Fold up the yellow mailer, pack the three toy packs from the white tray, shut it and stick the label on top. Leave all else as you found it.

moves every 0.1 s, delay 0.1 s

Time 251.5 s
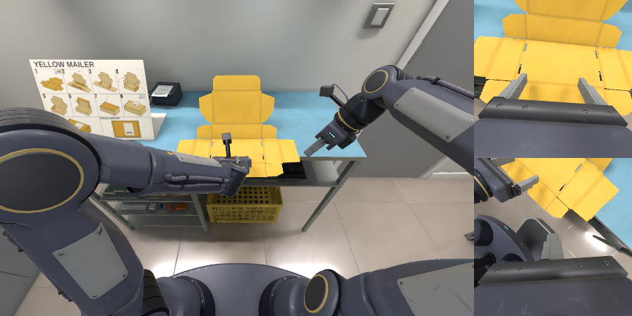C548 R551597343461591510566521572000e581535259 L494623361499561579600500501099e449533281 E500549

hold
hold
hold
L500499504497504501460
L500498508494508502460
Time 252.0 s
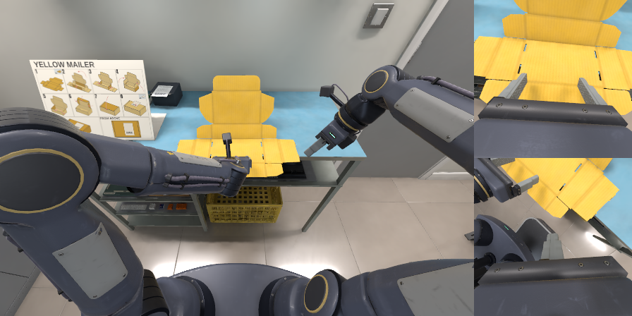C548 R551597343461591510566521572000e581535260 L495623361500562579600500500099e449533282 E500549

L499498513491512503460
L500498515490514504460
L500497518489516504471
L500497518489516504500
L500497518489516504500
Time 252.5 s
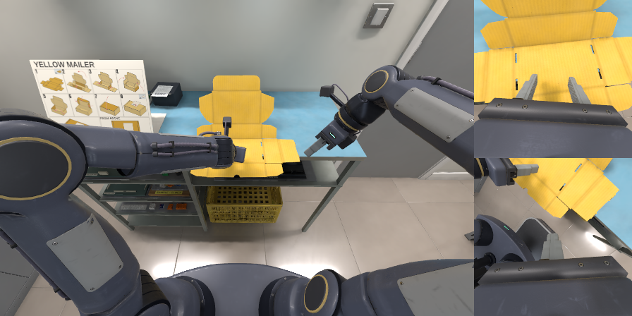C548 R551597343461591510566521572000e581535260 L495622370514576564596504474049e441535286 E500549

R499500499 L501497517489516504500
R495502499501504499500 L501497517488517504500
R490505498503509499500 L501498516488517504500
R485508497505513498500 L501498516488517504500
R482511497505516498500 L501498515489517504500
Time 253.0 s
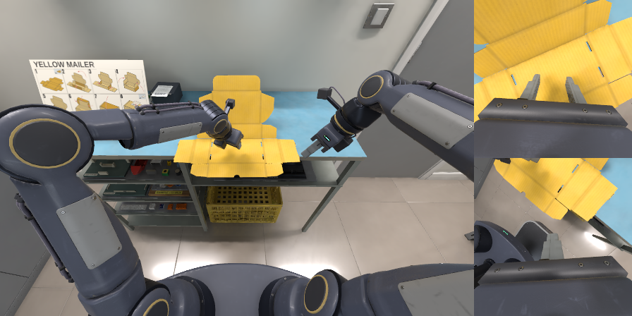C548 R548599343463591516572518567000e580535257 L496621379522587543586503450049e435541297 E500549

R480512497505518498500 L500499512492517503500
R480512497506518498500 L500501508495518501500
R480512497506518497500 L501501504499519499500
R480512498506518497500 L501501502501520498500
R480512498506518498500 L500502500502520498500
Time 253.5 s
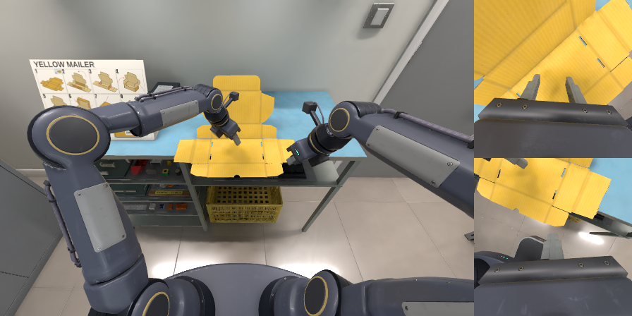C548 R539606342475591534590509543000e576533249 L496621384531592526566499425049e431550308 E500549

R480513497506519498500 L500502500502521497500
R480513497506519498500 L501502499502520497500
R480513497506518498500 L501502500502520497500
R480514497505518499500 L501502499501520497500
R479517498505516499500 L500502500501520497500
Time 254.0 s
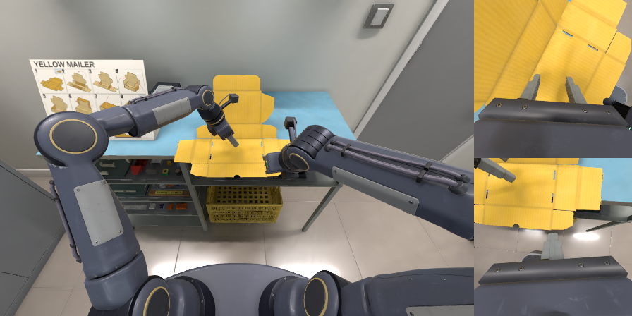C548 R528613341493587549599501513000e578534254 L497623384543589515535499406049e425557313 E500549

R472524499506511499500 L501502499502520497500
R466532499506505500500 L501503499502519497500
R462538498505501501500 L501508499501516498500
R465538499504500501500e477518567 L500514500501511499500
R472533501503500500500e476519556 L501517499501507499500
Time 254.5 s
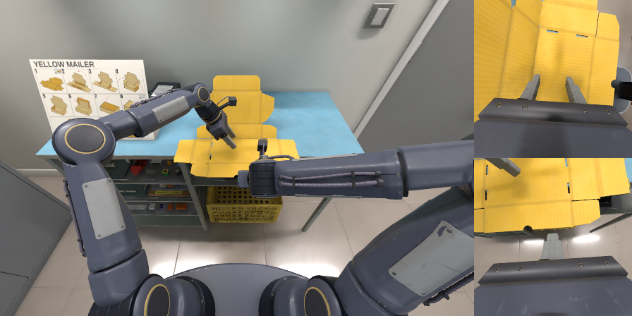C548 R513628340500582557600500500000e578539283 L497626384549587502504500400049e423565319 E500549

R481526505 L500517499
R491514504 L500512498
R498504502501500501500
L500505499
hold
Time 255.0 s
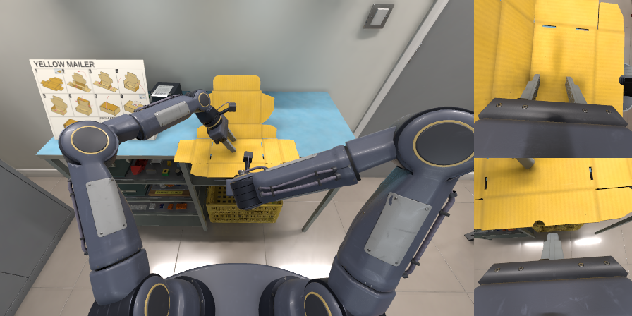C548 R506637342500581559600500500000e570545301 L497630384551586500499501400049e422568321 E500549

hold
hold
R501500500
hold
R501499500
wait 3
R500494506499500500500
